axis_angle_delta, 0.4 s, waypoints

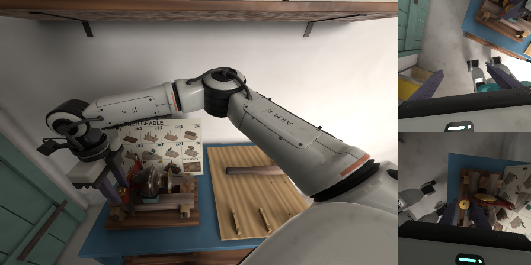R 470 32 212, 0 0 -100, 84 -54 0, 41. L 300 230 348, 0 0 -100, 0 -100 0, 128. Base. Head -33 35. Camera 144 -48 599, 69 -45 -58, -54 -84 0

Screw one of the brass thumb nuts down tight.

right position: 0.1 0.1 0.0; rotation: 0.01 0.02 1.00 9.8
base: 0.0 0.0 0.0
